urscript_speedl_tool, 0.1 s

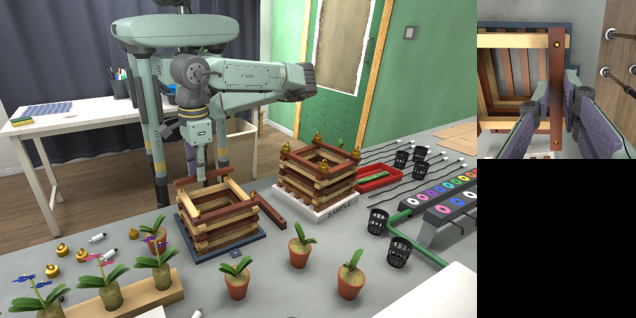R -104 336 578, 0 100 0, -47 0 88, 15. Base. Camera 471, -1 46 89, 100 1 0

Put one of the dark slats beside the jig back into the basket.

speedl(in_tool([0.000, 0.000, 0.024, 0.00, 0.00, 0.00]), a=5)
rq_move(235)
set_base([0.000, 0.000, 0.00])
